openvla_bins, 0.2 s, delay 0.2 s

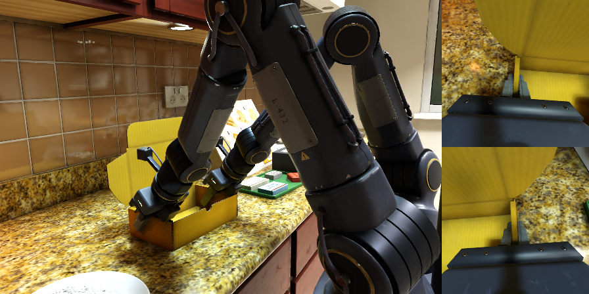R -36 145 927, -51 67 55, 62 -16 77, 9. L -174 169 757, -51 66 55, 62 -16 77, 9. Base. Camera 341, -2 -98 -19

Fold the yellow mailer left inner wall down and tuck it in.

128 128 128 128 128 128 0 128 129 128 128 128 128 16 128 128 128
